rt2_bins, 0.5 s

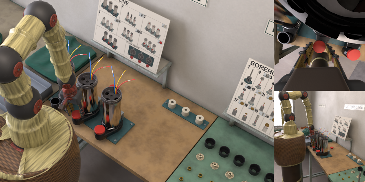R 353 89 94, 15 4 -99, 27 -96 1, 50. Base. Camera -481 -851 1594, 56 39 -73, 60 -80 4

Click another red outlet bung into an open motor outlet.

0 127 128 128 128 128 128 124 128 128 128
